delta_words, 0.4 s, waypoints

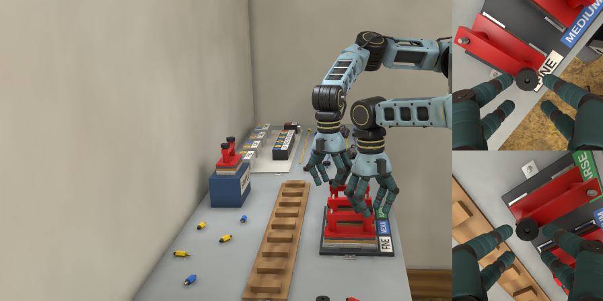R 244 492 1607, 0 100 1, 76 0 -66, 33, tips 18 -24 131, 19 25 131, -19 24 131, -19 -24 131. L 301 492 1373, 0 100 0, 93 0 37, 33, tips 19 25 131, 19 -25 131, -19 -24 131, -19 25 131. Base. Camera 596, -2 24 97, 100 6 0

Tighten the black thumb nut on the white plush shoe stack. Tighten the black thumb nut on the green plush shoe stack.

R right 18 near 3 ccw 60 open 1t500500500i500501500m500500500r500500500 L right 11 away 14 ccw 58t500500500i500500500m500500500r500500500 B500500500
